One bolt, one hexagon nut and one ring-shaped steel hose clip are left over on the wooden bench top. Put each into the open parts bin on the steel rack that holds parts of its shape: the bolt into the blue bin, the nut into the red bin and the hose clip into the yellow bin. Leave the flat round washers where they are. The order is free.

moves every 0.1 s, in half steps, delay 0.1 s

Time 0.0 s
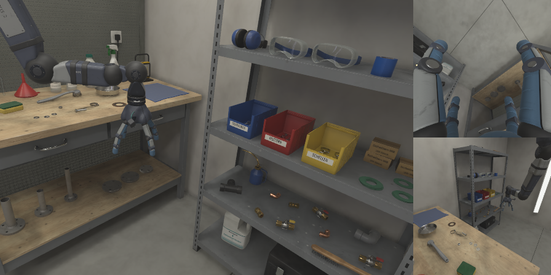C525 R447609467500600500425500567150t500414647i586500647m500586647r414500647e381546454

hold
R493498511500496494500t500504500i496500500m500496500r504500500
R482494527503490484500t500507500i493500500m500493500r507500500
R466490543506484476500t500510500i490500500m500490500r510500500
R457488555508480471500t500510500i490500500m500490500r510500500
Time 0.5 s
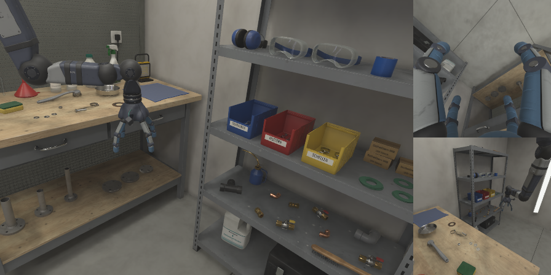C525 R445608471508600502422505563144t500420647i580500647m500580647r420500647e377548454

R453488562513478467500t500509500i490500500m500490500r510500500
R449486560513478467500t500507500i490500500m500490500r510500500
R451488558518496477500t500505500i489500500m500489500r511500500
R457494561525526492500t500505500i489500500m500489500r511500500
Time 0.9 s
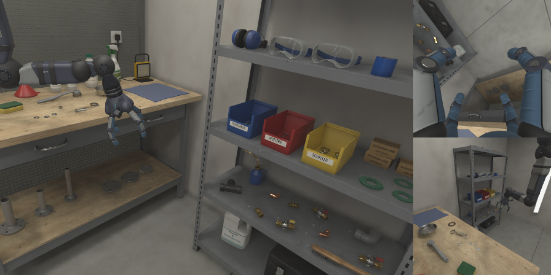C525 R435605484529595513417519552121t500431647i568500647m500568647r432500647e357551450

R461496563534558507500t500506500i489500500m500489500r511500500
R457498563541582515500t500507500i489500500m500489500r511500500
R455498559546592522500t500508500i489500500m500489500r511500500
R453498556548594526500t500508500i489500500m500489500r511500500
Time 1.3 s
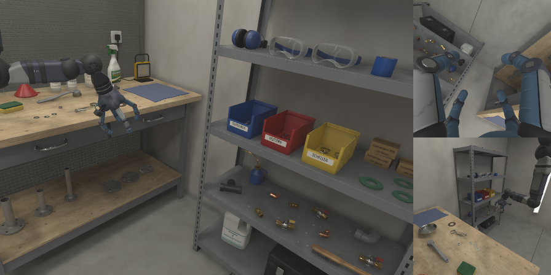C525 R426604497533592522451497587100t500438647i555500647m500555647r445500647e350551446

R454498552548596530500t500509500i488500500m500488500r512500500
R450498552547596534500t500509500i488500500m500488500r512500500
R448498548545594536500t500509500i489500500m500489500r511500500
R446500546545594540500t500509499i494500499m500494499r506500499
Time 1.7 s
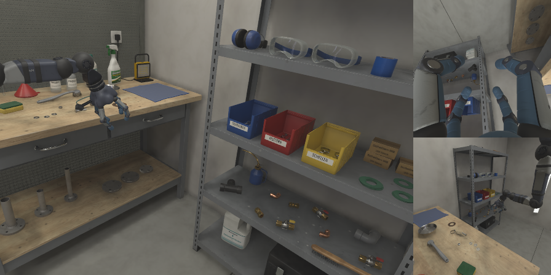C525 R416603509532590531524461589076t500449647i541500647m500541647r459500647e348551443

R446498546545594542500t500510500i496500500m500496500r504500500
R442498543542592546500t500511500i498500500m500498500r502500500
R441500539540592547500t500503499i492500498m500492498r508500498
R441500535538592549500t500512496i479500493m500479493r521500493
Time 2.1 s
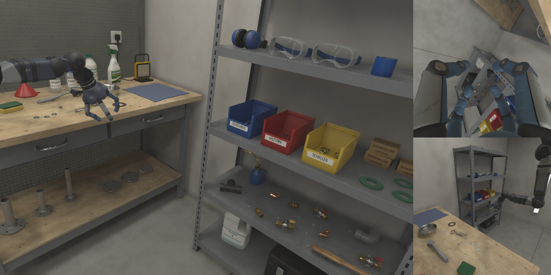C525 R404603518528588538584458535058t500462647i536500647m500536647r464500647e348550440

R439498535536592553500t500502500i501500500m500501500r499500500
R439498533534592555500t500507499i495500499m500495499r505500499
R439500529532590557500t500497502i511500503m500511503r489500503
R438500525529590559500t500498501
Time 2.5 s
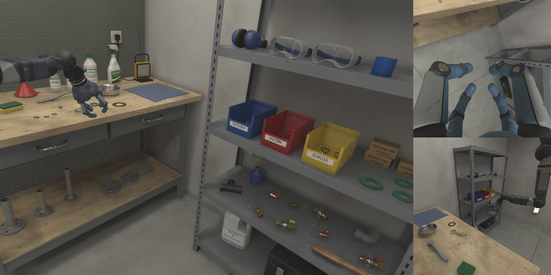C525 R391602526522587544593495463044t500467645i528500645m500528645r472500645e349550437

R442500521524582556500
R451500516518566546500i504500501m500504501r496500501
R469500510510544531500
hold
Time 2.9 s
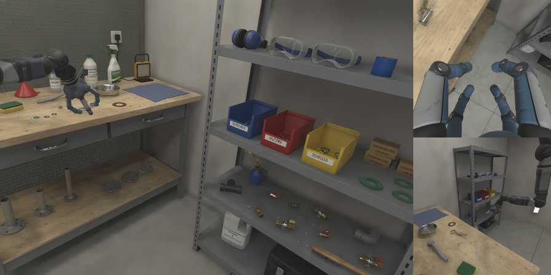C525 R379602530515587548555533423054t500465646i535500646m500535646r465500646e350550436

R498498502502504502500
R498500500
hold
hold
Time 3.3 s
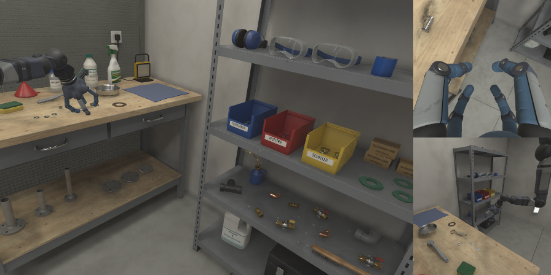C525 R378602530515587548550535421055t500465646i535500647m500535647r465500647e350550436

B503500503
B510499512
B520498525
B531497538
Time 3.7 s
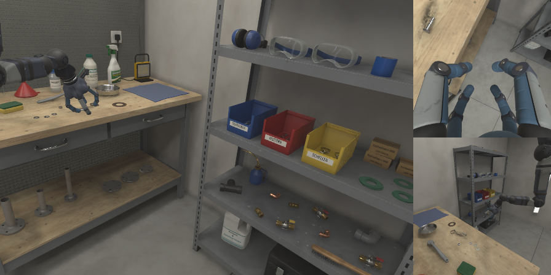C525 R378602533514587548552535422055t500465646i535500647m500535647r465500647e352550437

B540496548
B547496557
B553496565
B558496571
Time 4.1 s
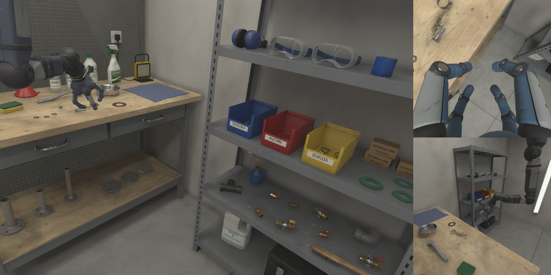C525 R378602548506586550564535431055t500465646i535500647m500535647r465500647e365550448

B561496574
B562496576
B562496575
R500500500 B559496573
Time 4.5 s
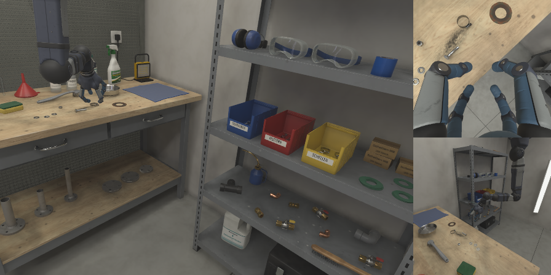C525 R373602571495586550578535448055t500465646i535500647m500535647r465500647e383550470

B555496568
B549497561
B543497552
B535497542
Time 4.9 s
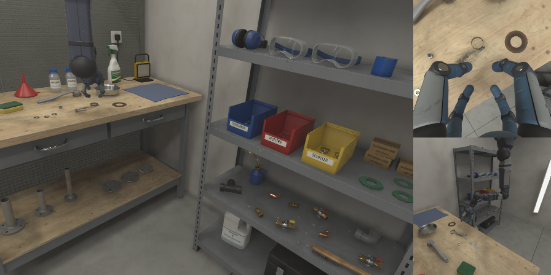C525 R365602589485586548587535464055t500465646i535500647m500535647r465500647e395550493

B525497531
B515498519
hold
hold
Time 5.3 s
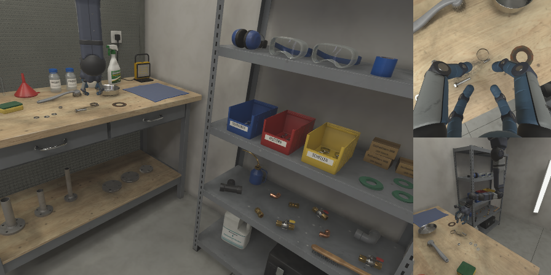C525 R360602597481587546589535471055t500465646i535500647m500535647r465500647e399550506

hold
hold
hold
R492508521497484490500
R484518545494468479500
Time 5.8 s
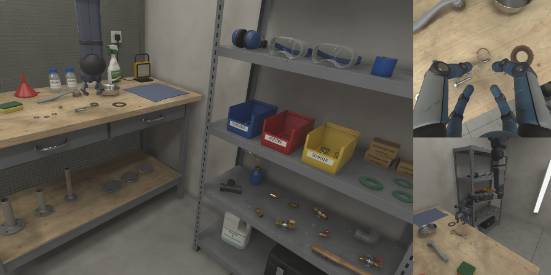C525 R360602596481587546589535471055t500465646i535500647m500535647r465500647e399550506

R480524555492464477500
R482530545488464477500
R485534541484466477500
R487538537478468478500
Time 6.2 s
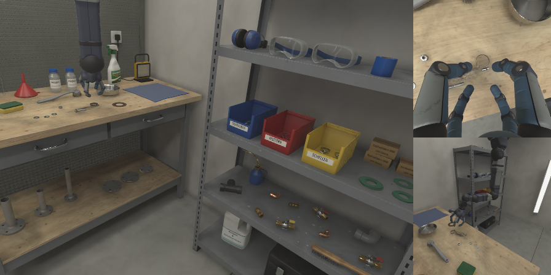C525 R357608606485592536598519494055t500465646i535500647m500535647r465500647e392551521

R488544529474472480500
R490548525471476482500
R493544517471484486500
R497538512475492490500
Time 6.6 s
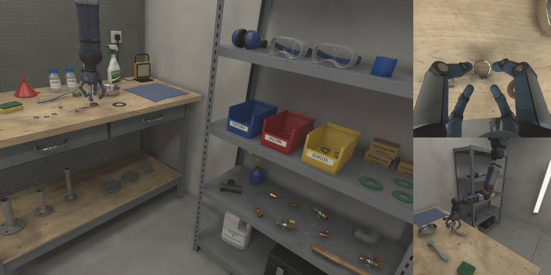C525 R354618612494599516599504513055t500465646i535500647m500535647r465500647e384547541

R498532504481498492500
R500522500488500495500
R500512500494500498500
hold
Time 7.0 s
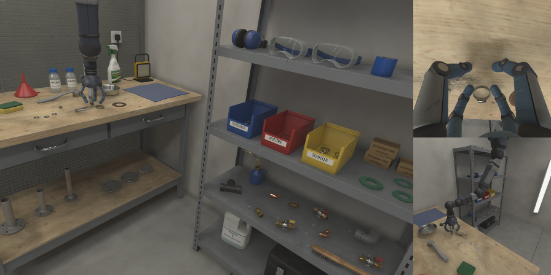C525 R354624613500600501599500517055t500465646i535500647m500535647r465500647e379542554

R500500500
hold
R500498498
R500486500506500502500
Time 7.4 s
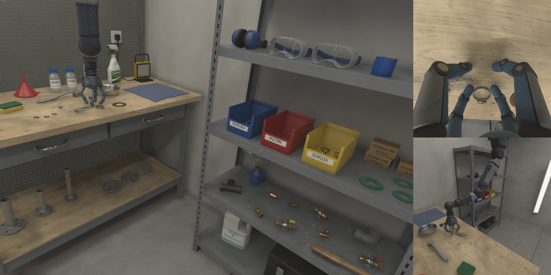C525 R354625613500600500599500517055t500465646i535500647m500535647r465500647e378541555

R502474496510502503500
R513470489512502503500
R521472484514504505500
R532482475510508505500
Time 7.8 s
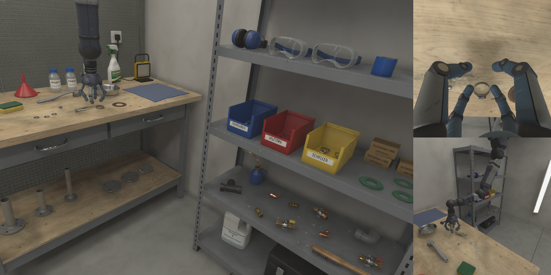C525 R355620613498600506599501516055t500465646i535500647m500535647r465500647e381545548

R534496473504510502500
R532512477494508498500
R528524480486504495500
R517530489486502495500
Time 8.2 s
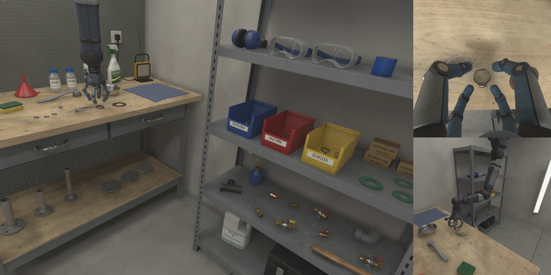C525 R362619607497600509599502510055t500465646i535500647m500535647r465500647e386548539

R508532495488502497500
R502526500492500497500
R502520500
R498512500500500500500
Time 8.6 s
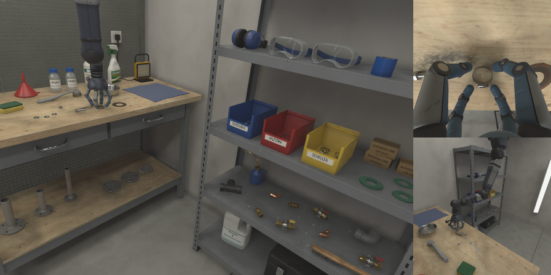C525 R365625605500600500600500509055t500465646i535500647m500535647r465500647e385547543

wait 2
Rt500501500i498500500m500498500r502500500
Rt500505500i495500500m500495500r505500500
hold
Rt500505500i495500500m500495500r505500500
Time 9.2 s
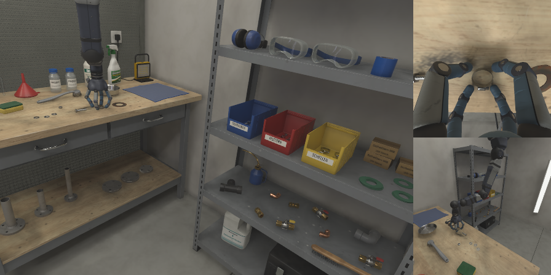C525 R364627605500600500600500509052t500466646i534500647m500534647r465500647e385546544

Rt500505500i495500500m500495500r505500500
Rt500505500i495500500m500495500r505500500
R500502498t500505500i495500500m500495500r505500500
Rt500505500i495500500m500495500r505500500
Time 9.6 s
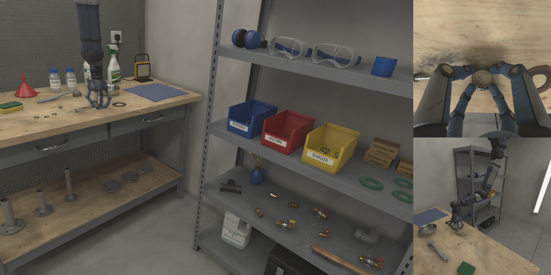C525 R364627605500600500600500509040t500473646i528500647m500529647r471500647e385546544

Rt500499500i498500500m500499500r505500500
Rt500503498i495500498m500494498r505500498
Rt500507497i491500496m500489496r509500496
Ri490500496
Rm500490496r509499496
R500492498504500502500
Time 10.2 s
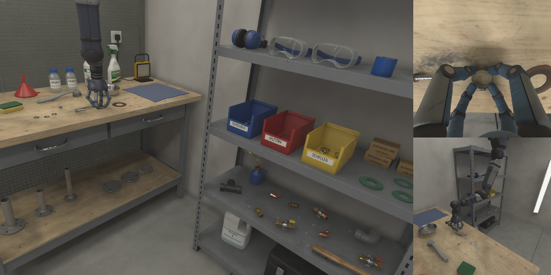C525 R364627605500600500600500509037t500475646i525500647m500527647r474501646e385547544

R502482498510500503500
R508470495518504505500
R513462491523508508500
R523458486527518510500
